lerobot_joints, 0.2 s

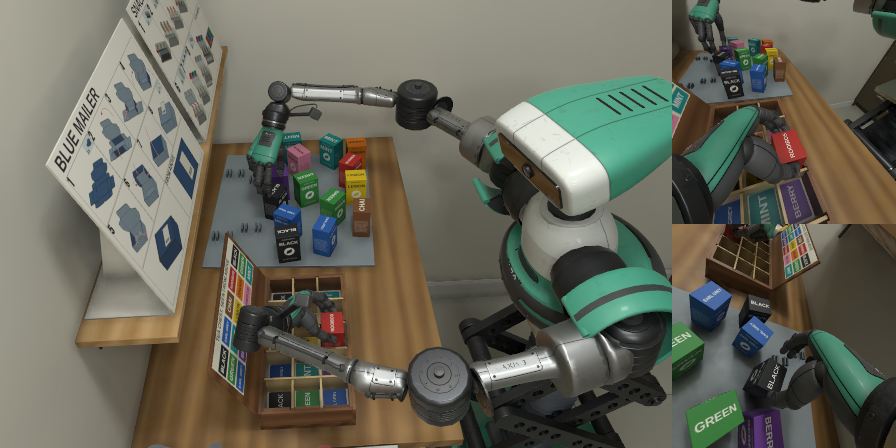R joints 104 64 -93 52 127 -80 -75, 570 -473 120, -1 0 -100, 50 86 0, 64, tips 15 7 125, 24 86 126, 6 87 125, -10 40 66, -22 39 60. L joints 91 8 -83 45 132 -96 -44, 487 -28 95, -65 6 -76, 10 100 -1, 50, tips 16 -14 125, 24 -79 125, 6 -79 125, -10 -43 56, -22 -42 51. Torso joints 190. Base. Camera 571 683 1026, -10 -73 -68, -99 14 -1
{"right_j1.pos": 104.4, "right_j2.pos": 64.5, "right_j3.pos": -93.3, "right_j4.pos": 52.1, "right_j5.pos": 126.9, "right_j6.pos": -80.2, "right_j7.pos": -75.0, "right_grip.pos": 67, "right_thumb_x.pos": 14.7, "right_thumb_y.pos": 7.2, "right_thumb_z.pos": 124.6, "right_index_x.pos": 23.6, "right_index_y.pos": 86.4, "right_index_z.pos": 125.6, "right_middle_x.pos": 6.4, "right_middle_y.pos": 86.7, "right_middle_z.pos": 125.0, "right_ring_x.pos": -10.1, "right_ring_y.pos": 39.9, "right_ring_z.pos": 66.0, "right_little_x.pos": -21.7, "right_little_y.pos": 38.8, "right_little_z.pos": 59.6, "left_j1.pos": 91.0, "left_j2.pos": 8.5, "left_j3.pos": -83.0, "left_j4.pos": 45.1, "left_j5.pos": 131.6, "left_j6.pos": -95.9, "left_j7.pos": -43.9, "left_grip.pos": 52, "left_thumb_x.pos": 16.1, "left_thumb_y.pos": -14.4, "left_thumb_z.pos": 124.5, "left_index_x.pos": 24.0, "left_index_y.pos": -79.3, "left_index_z.pos": 125.4, "left_middle_x.pos": 6.3, "left_middle_y.pos": -79.0, "left_middle_z.pos": 125.2, "left_ring_x.pos": -10.3, "left_ring_y.pos": -43.2, "left_ring_z.pos": 55.8, "left_little_x.pos": -22.1, "left_little_y.pos": -42.2, "left_little_z.pos": 50.8, "t1.pos": 190.4, "forward.pos": 0.0, "left.pos": 0.0, "turn_left.pos": 0.0}

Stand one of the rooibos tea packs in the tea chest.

{"right_j1.pos": 104.6, "right_j2.pos": 64.5, "right_j3.pos": -93.3, "right_j4.pos": 52.0, "right_j5.pos": 126.8, "right_j6.pos": -80.3, "right_j7.pos": -74.9, "right_grip.pos": 67, "right_thumb_x.pos": 14.8, "right_thumb_y.pos": 7.8, "right_thumb_z.pos": 124.6, "right_index_x.pos": 23.5, "right_index_y.pos": 85.8, "right_index_z.pos": 125.6, "right_middle_x.pos": 6.4, "right_middle_y.pos": 86.0, "right_middle_z.pos": 125.0, "right_ring_x.pos": -10.1, "right_ring_y.pos": 40.0, "right_ring_z.pos": 66.1, "right_little_x.pos": -21.5, "right_little_y.pos": 38.8, "right_little_z.pos": 59.5, "left_j1.pos": 92.2, "left_j2.pos": 8.6, "left_j3.pos": -85.8, "left_j4.pos": 45.3, "left_j5.pos": 134.2, "left_j6.pos": -95.1, "left_j7.pos": -44.5, "left_grip.pos": 54, "left_thumb_x.pos": 16.0, "left_thumb_y.pos": -13.9, "left_thumb_z.pos": 124.5, "left_index_x.pos": 24.0, "left_index_y.pos": -81.3, "left_index_z.pos": 125.4, "left_middle_x.pos": 6.3, "left_middle_y.pos": -81.0, "left_middle_z.pos": 125.2, "left_ring_x.pos": -10.6, "left_ring_y.pos": -42.6, "left_ring_z.pos": 55.6, "left_little_x.pos": -21.7, "left_little_y.pos": -42.2, "left_little_z.pos": 50.7, "t1.pos": 189.5, "forward.pos": -0.1, "left.pos": 0.1, "turn_left.pos": 0.0}
